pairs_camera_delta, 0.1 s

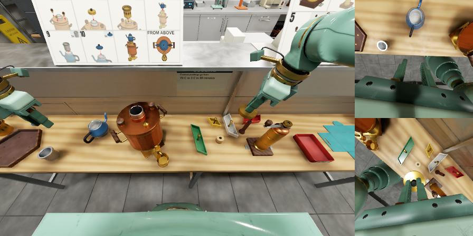R 245 -38 395, -14 53 84, 56 -65 51, 15. L -450 16 393, 1 63 78, 98 14 -12, 35. Base. Head 0 52. Camera 602, 0 -62 -78

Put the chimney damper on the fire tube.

R: position x=-55 y=-6 z=-6 rotation rx=+0.0 ry=+0.2 rz=+1.1 grip=-15 | L: position x=+0 y=+0 z=+0
